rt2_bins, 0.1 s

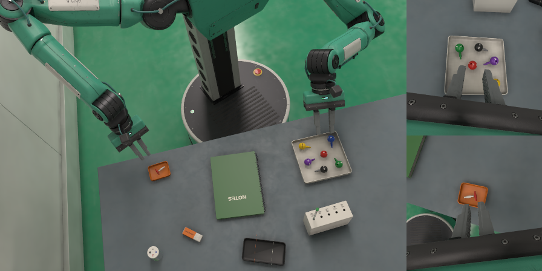R 363 -513 111, 42 6 -91, 10 -99 -1, 13. L 612 -7 103, 59 -31 -74, -47 -88 0, 29. Camera 977 -469 1216, -45 12 -89, 51 85 -15

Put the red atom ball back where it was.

0 128 128 128 128 128 128 226 126 129 131 128 128 128 188
